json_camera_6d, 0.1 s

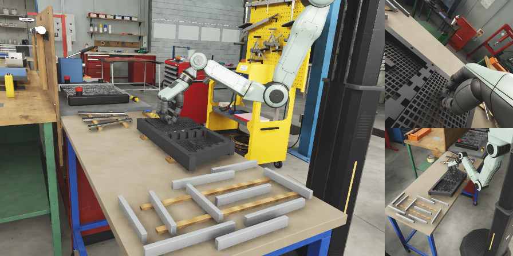R -90 -35 1240, -6 94 34, -88 11 -47, 6, tips 20 43 148, 31 68 149, 8 68 150, -13 52 67. Base. Camera 398, 5 -96 -28
{"arm": {"position": [-0.090, -0.035, 1.240], "rotation": [0.479, 0.330, -0.813, -0.876, 0.114, -0.470], "gripper": 0.006, "thumb": [0.020, 0.043, 0.148], "index": [0.031, 0.068, 0.149], "middle": [0.008, 0.068, 0.150], "ring": [-0.013, 0.052, 0.067]}, "base": [0.000, 0.000, 0.000]}

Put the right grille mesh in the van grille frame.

{"arm": {"position": [-0.091, -0.030, 1.240], "rotation": [0.479, 0.331, -0.813, -0.876, 0.113, -0.470], "gripper": 0.000, "thumb": [0.023, 0.067, 0.139], "index": [0.029, 0.057, 0.145], "middle": [0.007, 0.056, 0.144], "ring": [-0.013, 0.052, 0.067]}, "base": [0.000, 0.000, 0.000]}
